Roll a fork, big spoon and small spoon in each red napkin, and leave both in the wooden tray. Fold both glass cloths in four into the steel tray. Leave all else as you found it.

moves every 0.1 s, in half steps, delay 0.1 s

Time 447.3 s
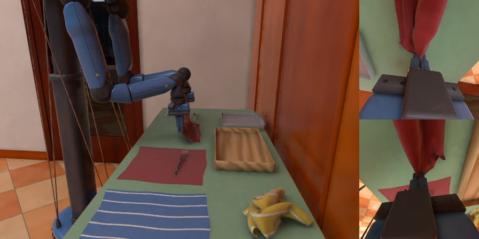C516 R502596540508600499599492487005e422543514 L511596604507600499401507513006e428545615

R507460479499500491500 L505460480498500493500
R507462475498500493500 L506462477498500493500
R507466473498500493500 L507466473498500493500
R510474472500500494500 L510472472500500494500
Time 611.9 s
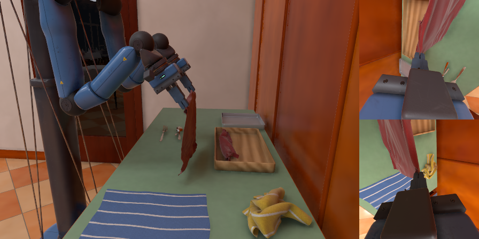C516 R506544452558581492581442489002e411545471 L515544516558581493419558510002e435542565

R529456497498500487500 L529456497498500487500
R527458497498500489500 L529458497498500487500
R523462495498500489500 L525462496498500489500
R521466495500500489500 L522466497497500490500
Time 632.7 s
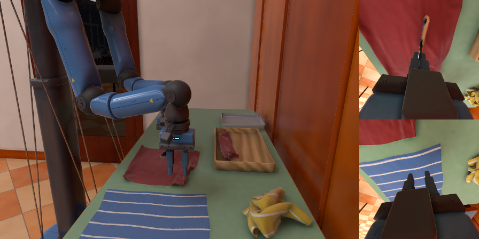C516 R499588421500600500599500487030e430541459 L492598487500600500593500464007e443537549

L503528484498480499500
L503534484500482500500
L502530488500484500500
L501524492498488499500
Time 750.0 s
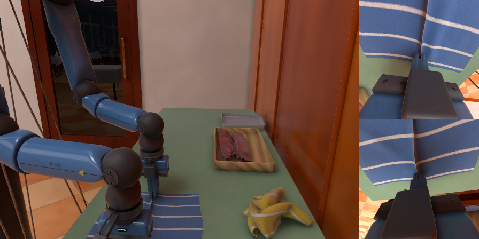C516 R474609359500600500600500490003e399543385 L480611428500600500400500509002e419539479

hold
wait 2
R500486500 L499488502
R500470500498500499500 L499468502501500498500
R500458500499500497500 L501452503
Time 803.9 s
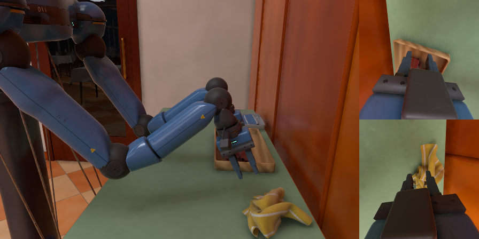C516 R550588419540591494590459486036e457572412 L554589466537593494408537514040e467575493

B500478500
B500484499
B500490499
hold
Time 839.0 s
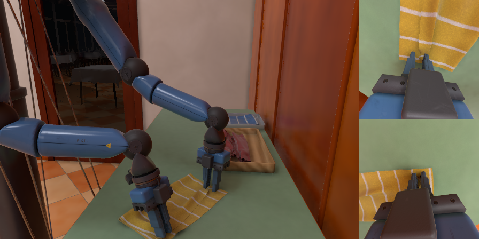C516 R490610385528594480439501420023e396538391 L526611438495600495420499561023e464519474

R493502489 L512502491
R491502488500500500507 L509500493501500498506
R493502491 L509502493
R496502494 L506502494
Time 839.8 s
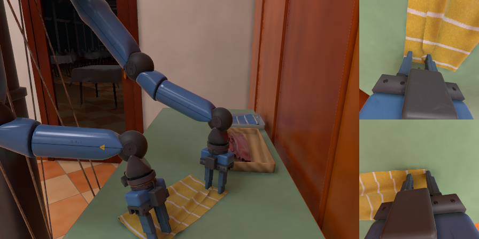C516 R488610383527594480439501420036e394538391 L528611436496600495420500561036e468516471

R497466503502500505500 L496466501497500490500
R494458504504500506500 L495456502498500489500
R497460503504500506500 L493458502497500490500
R497470503504500506500 L496466501496500492500
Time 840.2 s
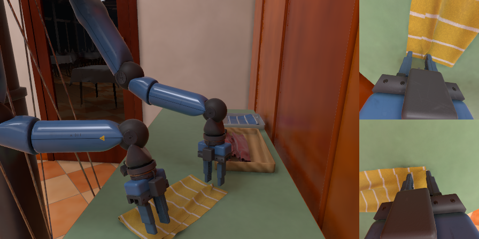C516 R487602383524595482439501420036e394538391 L528603436503600492421507561036e458523476

R499484502 L498484499498500495500
L500496500
R501500498 L500500500
hold
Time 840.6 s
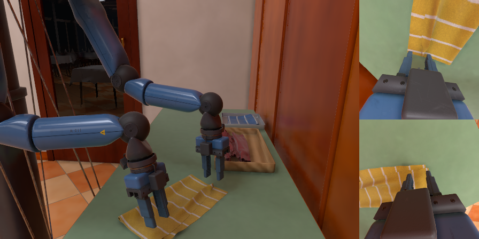C516 R487599384522596484439501420036e394538391 L527600437506599491421510560036e454526478

L496500499502500501492
R500500500499496502500 L482506492505500504500
R500500500499490504500 L465512484510500508484
R500500500499484504500 L460516482512500508500
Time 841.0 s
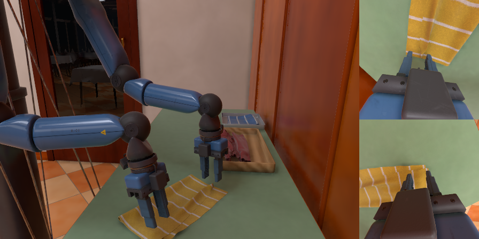C516 R487599384521596484442499418036e395538391 L523601435503600495421505561026e454526476

R503500499498482506500 L464518481511500506500
R503498499498480506500 L477522488
R504498501498478506500 L490526492501500503500
R504498501497476508500 L497528497
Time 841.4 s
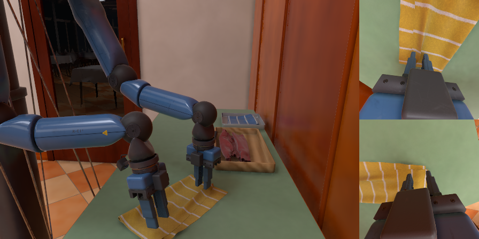C516 R488599384520597486456496410036e396538391 L518606432500600500421500561020e454525473

R503498499497474508500 L499524497
R503500499497472508500 L498520499
R503500499497470508500 L500514500500500500506
R503498499497468508500 L500508500
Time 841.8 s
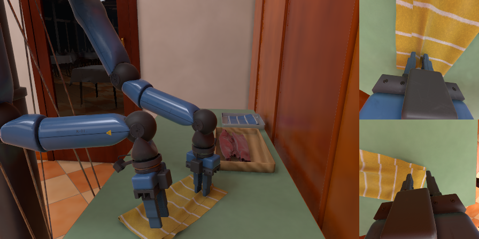C516 R488599383517598488477492403036e399538391 L518611432499600500421499561020e455524472

R504498499499468508500 L500502500501500498510
R504498499499468508500
R503500499499466508500 L503500499500500500513
R504500499499466508500 L503500497
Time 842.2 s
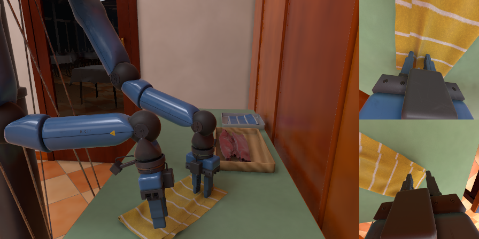C516 R489599383513599491503490401036e402538391 L518611431500600500421500561033e455524472

R504498499499466508500 L506500496500500500504
R503498499499466508500 L506500496
R503500499499466508500 L506500496500500500504
R504498499500466506500 L506500496
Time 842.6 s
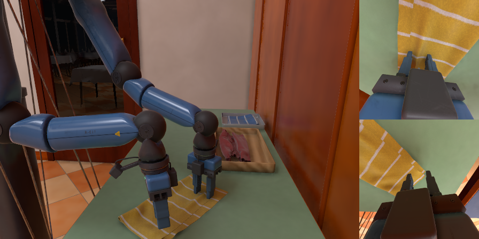C516 R490599383510599493527491404036e404538391 L519611431500600500421500561041e457523471

R504498499500466506500 L506500496500500500504
R504500499500468506500 L506500496
R504500499502468505500 L503502497500500500503
R503498499502468505500 L503500497
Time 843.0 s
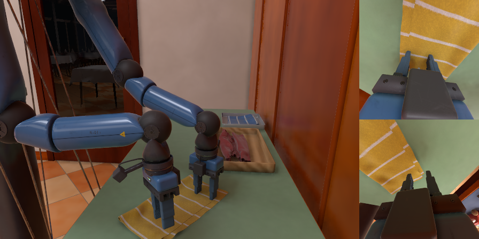C516 R491598383506600496554493416036e408537391 L520611430500600500421500561047e459521469

R503498499501470504500
R502498501501472504500
R502500501502474505500
R503500499502476505500 L497492501500496500500
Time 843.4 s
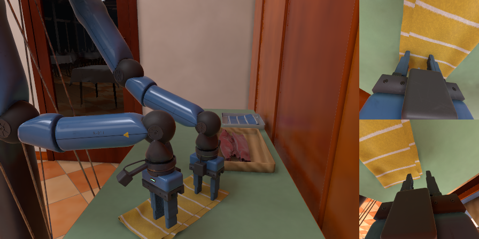C516 R491598383503600498571497430036e410537391 L521611429500600500421500561047e459521469

R503498499501478503500 L497480503500490500500
R502498501501480503500 L494468506500484500500
R502498501501482503503 L488460509500482500500
R502498501501486503500 L489462507500482500500
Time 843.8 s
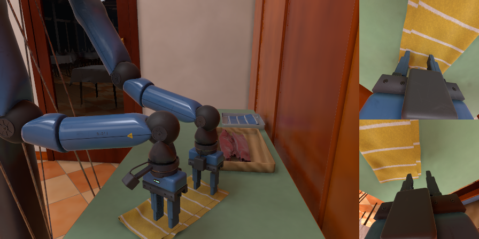C516 R492598383501600500582499442036e412537390 L519604430500600500415500552047e454524472

R500500500502490501500 L494470506500486500500
R501500498500494500500 L497482503499492502500
R501500498500498500503
R500500500
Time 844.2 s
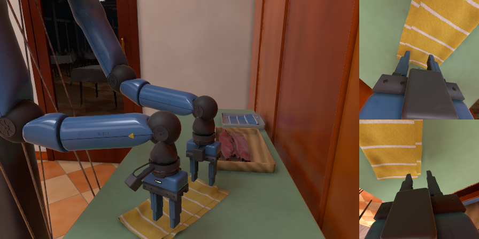C516 R492598383500600500584500446039e413537390 L518600431500600500411500546047e452526474

hold
hold
hold
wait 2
R505500504500492500500 L491500501500492500500
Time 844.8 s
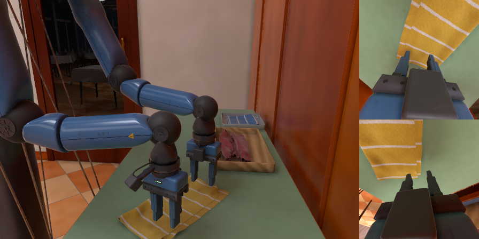C516 R492598383500600500584500446039e413537390 L518600431499600500411500546047e453526474

R511500506500484500500 L482498502500484500500
R516500508500478500500 L476498502500478500500
R518500510500474500500 L473498503500474500500
R519502511500470500500 L466498505500470500500
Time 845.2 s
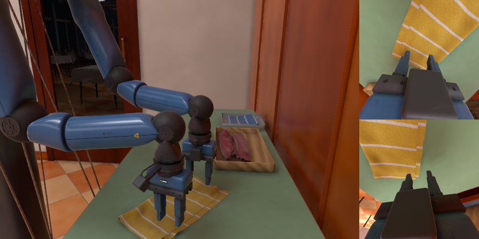C516 R495598384500600501591500458039e415537390 L514600431500600500406500534047e450528475

R523500512500466500500 L465498505500468500500
R523500512500464500500 L465498505500466500500
R523502512500464500500 L465498505500466500500
R523502514501466498500 L465498505500466500500
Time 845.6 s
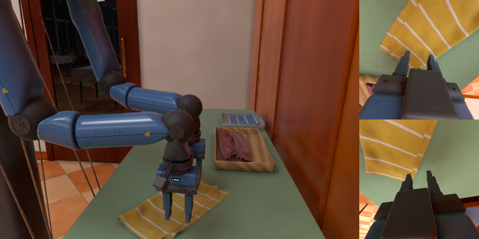C516 R501599387500600500599500487039e421535390 L505599433500600500400500506047e441532479

R523502514501466498503 L465498503502466501494
R521502514500466500500 L467500503502468501500
R516502514500468500500 L473500503500468500500
R516502516500468500500 L476500502499470502500
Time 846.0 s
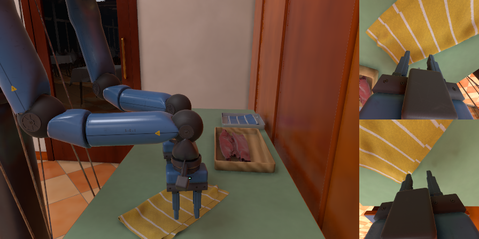C516 R505599390500600501599500513039e426534391 L499599433500600500402500480041e435534482

R515502518500468500500 L477500498499472502500
R515504518500468500500 L476500496500470500500
R514504520501466498500 L477502494500468500500
R514504522501466498500 L477502492500468500500
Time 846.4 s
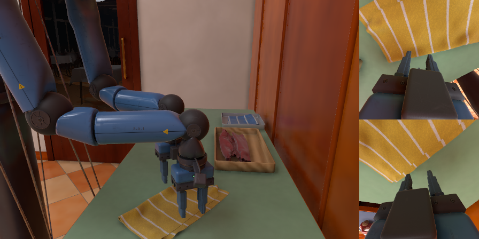C516 R509600394500600501592500538042e429533392 L493599433500600500410500457041e432535484

R515502522500466500500 L476502490500470500500
R514504522500466500500 L476504490500470500500
R514506522500466500500 L480504491500470500500
R512506519500470500500 L481504489500474500500
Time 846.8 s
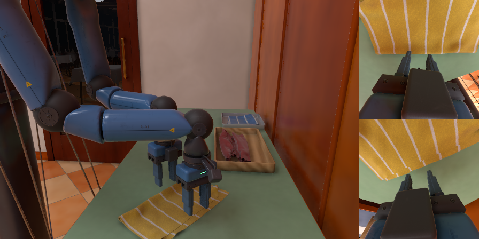C516 R511602399500600501581500558042e432532393 L489600431500600500421500439041e430535484

R510504518501474498500 L482506490500476500500
R507506515501476498500 L486506491500480500500
R506508513500480500500 L488506492500484500500
R506508508500488500500 L491506495500488500500
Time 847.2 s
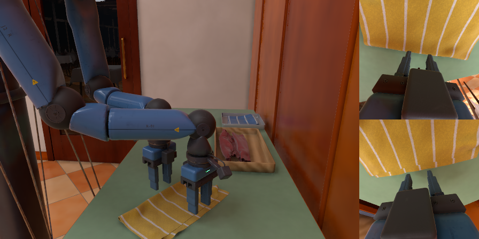C516 R514603403500600501567500575042e435530395 L485602428500600501433500425041e429536484

R504510506500492500500 L494508498499492502500
R501514504 L496516499
R499520502 L498522499
R500522500 L501524498
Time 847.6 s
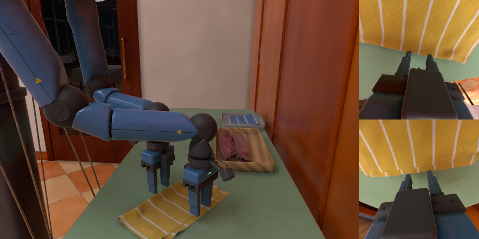C516 R514607404500600500564500577042e437530395 L484605428499600500436500423041e429536484

R500520500 L500526500
R500516500 L500522500
R500514500 L500516500
R500510500 L497518503500500500500
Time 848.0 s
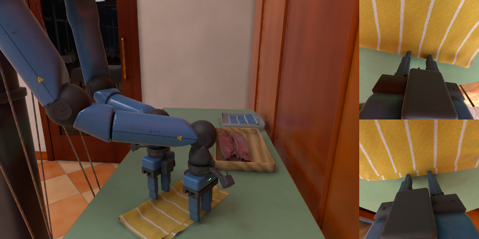C516 R514610404500600501564500577042e438529395 L485609427500600500436500423041e430535483

R500506500 L494518504
R500504500 L495514507
hold
R500502500500500500490 L500500500500500500490
